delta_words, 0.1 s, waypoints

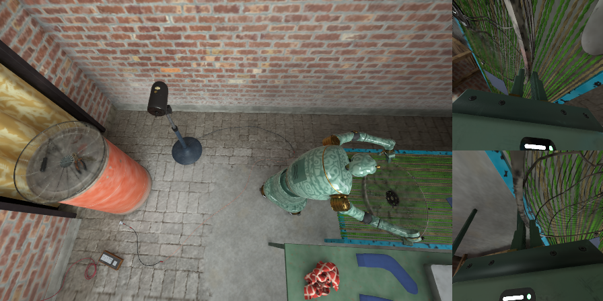R 1311 1748 -7, 36 93 -11, 25 2 97, 9. L 1408 1750 644, 38 80 -46, 7 47 88, 15. Base. Camera 2359, -4 91 40, 100 4 0

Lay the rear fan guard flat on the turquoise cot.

R right 5 down 6 near 2 tipright 1 close 9 L right 4 down 7 near 1 cw 1 close 15 B500500500
